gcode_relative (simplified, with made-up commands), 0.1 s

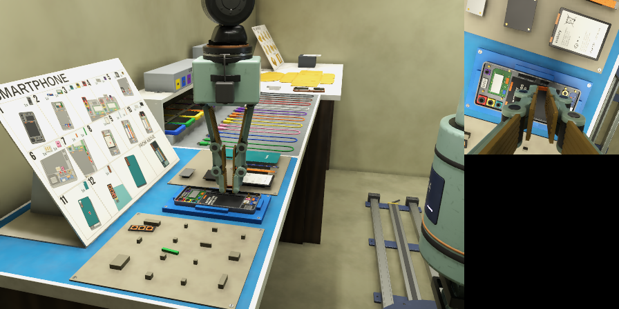R 571 266 855, 0 0 -100, -98 -17 0, 13. Camera 363 976 1181, 26 -90 -35, -96 -27 -1

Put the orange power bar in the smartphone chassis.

G91 G1 X-0.5 Y-1.2 Z-2.9 A0.4 B0.1 C-1.2 S11.0
